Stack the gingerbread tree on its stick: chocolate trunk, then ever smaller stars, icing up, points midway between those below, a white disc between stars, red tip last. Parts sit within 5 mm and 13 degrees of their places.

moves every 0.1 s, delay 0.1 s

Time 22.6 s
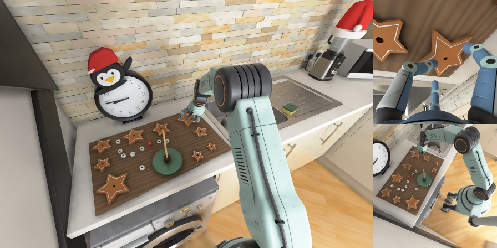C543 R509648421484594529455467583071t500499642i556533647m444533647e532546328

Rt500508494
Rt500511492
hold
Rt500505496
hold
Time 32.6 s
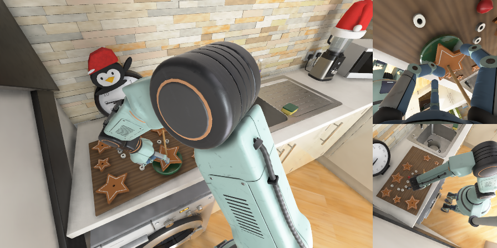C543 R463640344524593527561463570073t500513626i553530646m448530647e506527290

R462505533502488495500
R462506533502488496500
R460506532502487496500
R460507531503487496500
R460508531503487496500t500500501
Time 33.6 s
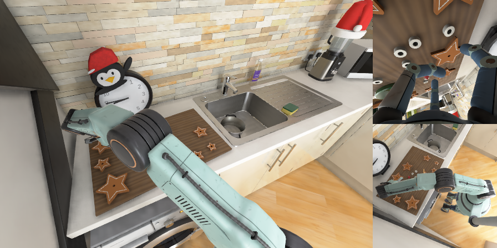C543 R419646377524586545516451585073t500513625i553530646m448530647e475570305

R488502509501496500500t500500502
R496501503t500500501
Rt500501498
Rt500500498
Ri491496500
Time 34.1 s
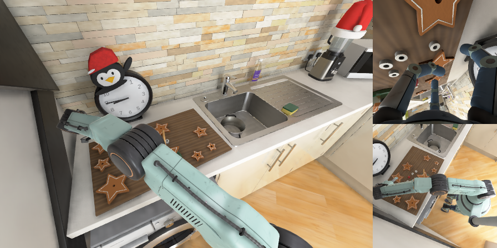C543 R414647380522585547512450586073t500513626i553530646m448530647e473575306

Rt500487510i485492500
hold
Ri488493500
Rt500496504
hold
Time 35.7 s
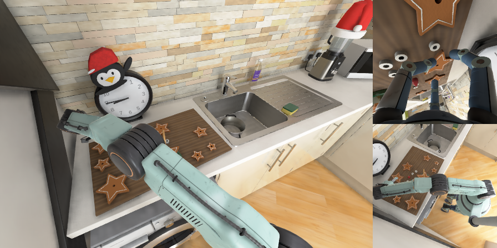C543 R414647380522585547512450586052t500497643i534520646m448530647e473575306

hold
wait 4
R500510498
R499518496
R499519497
R500514499
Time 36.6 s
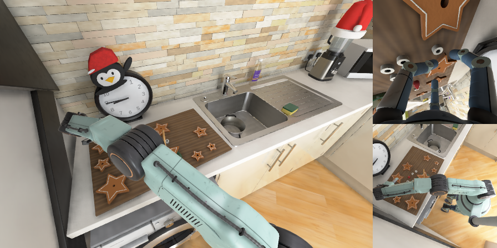C543 R414652379522585547512450586051t500499642i534520646m448530647e472577306

R501508500
hold
hold
Ri498499501
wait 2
Ri498499501
Ri498499501
Ri497498500
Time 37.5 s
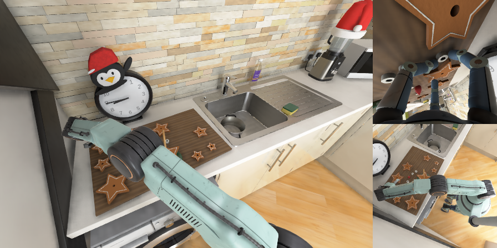C543 R414655379522585547512450586049t500499642i532519648m448530647e472577306

Ri497498500
Ri496498500
Ri497498500
Ri497498500
Rt500499501i497497500
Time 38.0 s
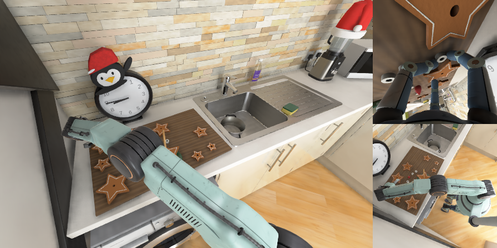C543 R414655379522585547512450586047t500499642i529517648m448530647e472577306

Rt500498501
Rt500498501
Rt500499501i497498499
hold
Rt500501500
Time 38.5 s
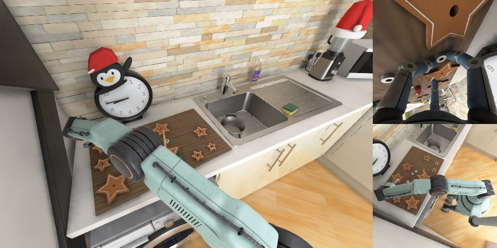C543 R414654379522585547512450586048t500497643i529517648m448530647e472577306

hold
R500500500
R500495500
R501488500
R505479498500503500500
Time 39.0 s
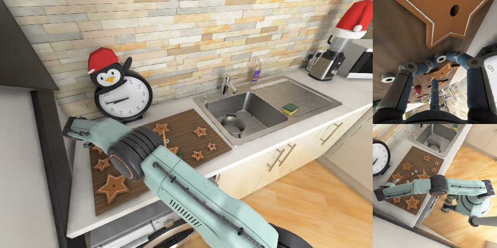C543 R414654379522585547512450586047t500498644i528516648m448530647e472577306

R510472495500508499500t500499500
R517470491500513499500
R523473488500517500500
R526475487500519500500
R526475487500520500500
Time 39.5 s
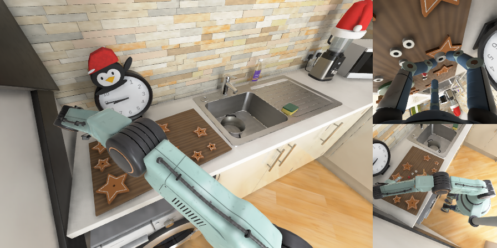C543 R421640375530585543527449582047t500497644i528516648m448530647e475567305

R526475488500520499500
R527475488500520499500
R526476488499520499500
R526475488499520500500
R526475488500519500500
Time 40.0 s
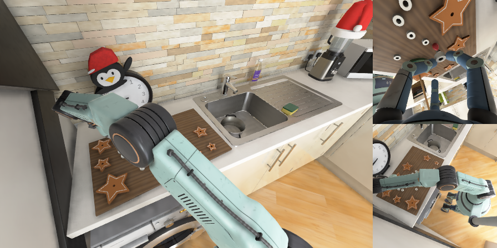C543 R437626368545585527557450565047t500497644i528516648m448530647e482556304

R527474488500519499500
R527475488499519499500
R526475488499520500500
R526476488500520500500
R526476488500519499500
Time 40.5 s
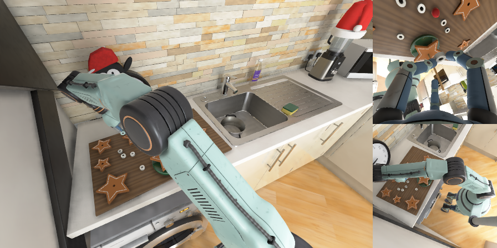C543 R452612361551586509577450540047t500497644i528516648m448530647e491546303

R527476488500519499500
R527478488499519499500
R529483487499519500500
R529489487500519500500
R528494487500518499500
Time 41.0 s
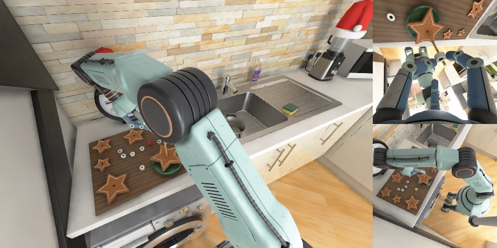C543 R467601353551586491586450511047t500497644i528516648m448530647e502536302

R524498489500515499500
R514500493500508500500
R505500498
R500500500499500500500
hold
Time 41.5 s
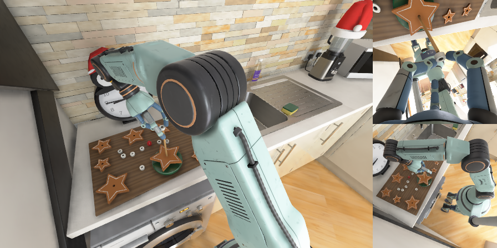C543 R476600350549585482586450496047t500497644i528516648m448530647e507532300

hold
R501500500499500501500
R502501500
R502504500499500501500
R500506500
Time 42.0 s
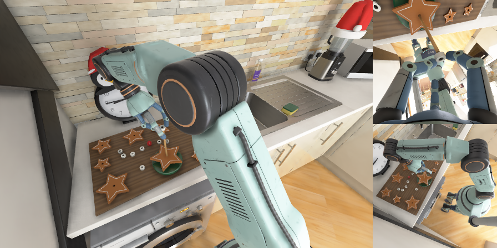C543 R476600349548586481587450496047t500497644i528516648m448530647e507532301

R500507500
R500509500
R500513500
R500519500
R500528501
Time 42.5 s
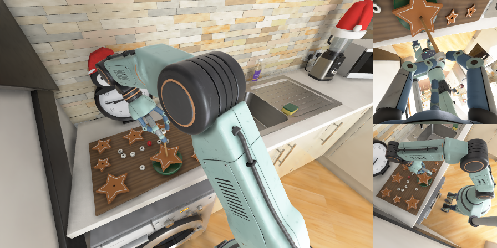C543 R476605349548586480587451497047t500497644i528516648m448530647e507533301

R500534501
R500538500
R499539500
R499538500
R500538500
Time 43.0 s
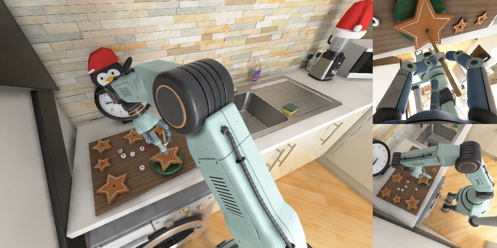C543 R476626350548585480587450497047t500497644i528516648m448530647e503538306

R500535500
R500530500
R500521500
R500514500
R500506500
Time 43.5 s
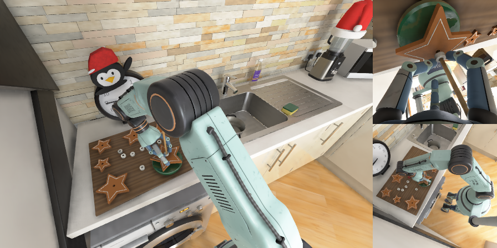C543 R476641349548585480587451497047t500497644i528516648m448530647e499543309

hold
hold
Rt500503499i504502501
hold
Ri504502501
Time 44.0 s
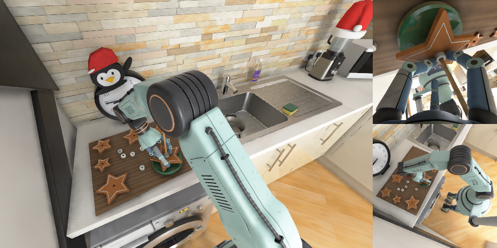C543 R476642349548586480587451497048t500498643i529517648m448530647e499543309

Ri504502501
Rt500500501i504502501
Rt500498501i504502501
Rt500497501i504502500
Ri504502500
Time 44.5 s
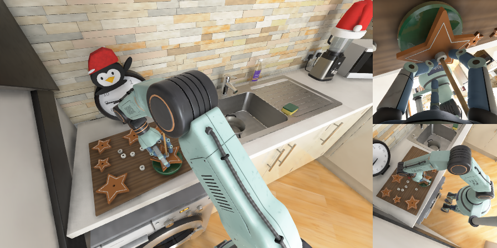C543 R476642349548586480587451497051t500498644i534520650m448530647e499543309

Rt500499500i504502500
Rt500501499i504503500
Ri504503500
Ri504502500
Rt500501500i504502500
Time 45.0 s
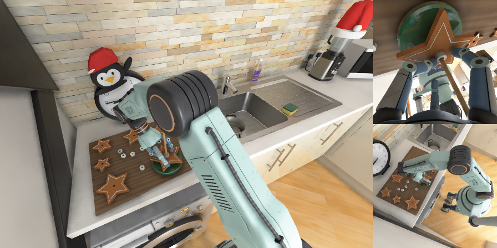C543 R476642349548586480587451497056t500497643i540523650m448530647e499543309

Rt500502499i511506498
R497493503i511506498
R492485506i509505498
R484484509500498500500t500501499
R477489510500494501500i502501499
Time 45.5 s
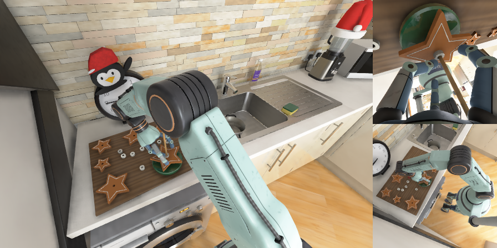C543 R474639351548586480587451497063t500499642i550529648m448530647e499543309

R479496504499488501500i502501499
R486500496499484502500
R490502491499482503500
R491503489499481503500
R490504488499481502500t500499501
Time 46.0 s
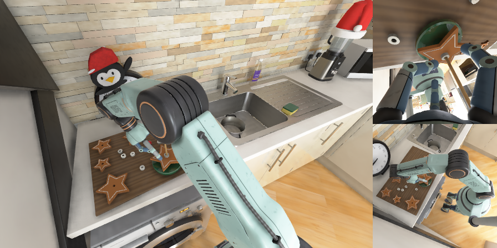C543 R465637351548587492586454521065t500500642i553531647m448530647e495543305

R490504487500481502500
R490503488500482503500
R490503488499482503500
R491503488499481502500
R491504488499481502500
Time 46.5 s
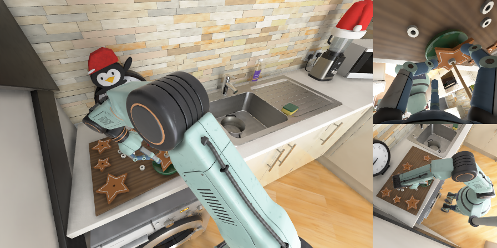C543 R459639345545589508575458551066t500499643i553531647m448530647e494538298

R490504488499481503500
R490503488499481503500
R491503488499482502500
R490504488499481502500
R490504488499481503500
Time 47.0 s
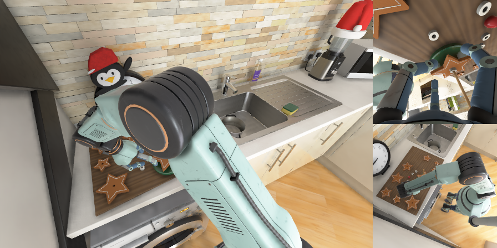C543 R454640339537591520557461573066t500499643i553531647m448530647e495535293

R491503488499481503500
R491503489498482503500
R491504489498482502500
R491504489499481502500
R490504488499481503500
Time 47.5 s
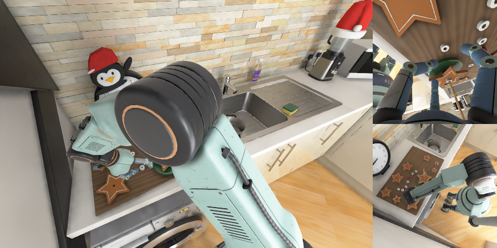C543 R448643332523593529526465590066t500499643i553531647m448530647e498530287

R490503488499481503500
R491503489499482503500
R491504489499481503500
R491504489499481502500
R491503490499482502500
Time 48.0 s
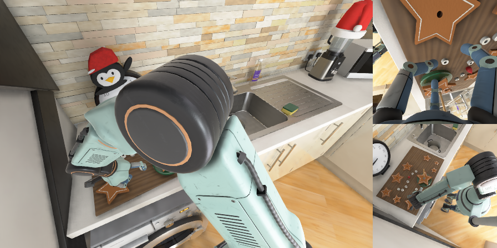C543 R442645326507594533494467594066t500499643i553531647m448530647e500528283

R490503489499482503500
R490504489499481503500
R491504489499481502500
R491504489498481502500
R490503490498481503500
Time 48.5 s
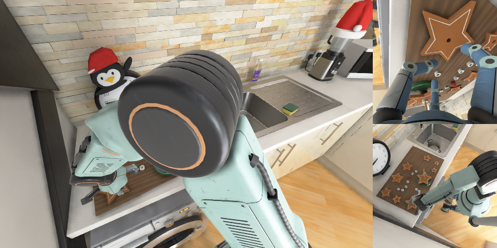C543 R437647320492595531463468587066t500499643i553531647m448530647e502526282

R491503490499481503500
R491504490499482502500
R494503493499488502500
hold
R500500500
